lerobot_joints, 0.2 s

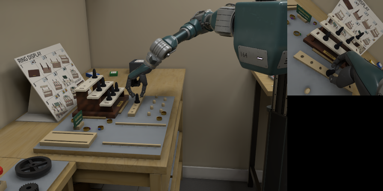R joints 99 110 -121 133 -145 59 -108, 346 -418 72, 0 0 -100, 86 -52 0, 22, tips 15 28 124, 24 66 125, 7 65 125, -10 41 66, -22 39 59. Torso joints 740. Base. Camera 782 802 478, -34 -89 -30, -93 37 -4
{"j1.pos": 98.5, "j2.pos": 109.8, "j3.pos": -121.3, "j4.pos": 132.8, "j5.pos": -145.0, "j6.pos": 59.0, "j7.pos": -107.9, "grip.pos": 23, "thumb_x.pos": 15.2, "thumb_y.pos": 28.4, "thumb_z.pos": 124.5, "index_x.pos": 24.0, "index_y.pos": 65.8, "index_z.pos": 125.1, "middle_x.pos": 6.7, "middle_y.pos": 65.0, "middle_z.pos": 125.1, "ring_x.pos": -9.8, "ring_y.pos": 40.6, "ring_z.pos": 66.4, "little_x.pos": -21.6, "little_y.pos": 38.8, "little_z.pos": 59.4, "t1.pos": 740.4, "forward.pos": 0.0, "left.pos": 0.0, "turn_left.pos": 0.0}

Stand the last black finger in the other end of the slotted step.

{"j1.pos": 98.5, "j2.pos": 109.7, "j3.pos": -121.4, "j4.pos": 132.6, "j5.pos": -145.1, "j6.pos": 59.0, "j7.pos": -107.8, "grip.pos": 14, "thumb_x.pos": 15.3, "thumb_y.pos": 33.4, "thumb_z.pos": 124.5, "index_x.pos": 24.0, "index_y.pos": 62.6, "index_z.pos": 125.0, "middle_x.pos": 6.7, "middle_y.pos": 60.0, "middle_z.pos": 125.1, "ring_x.pos": -9.8, "ring_y.pos": 40.6, "ring_z.pos": 66.5, "little_x.pos": -21.4, "little_y.pos": 38.7, "little_z.pos": 59.4, "t1.pos": 740.4, "forward.pos": 0.0, "left.pos": 0.1, "turn_left.pos": 0.0}
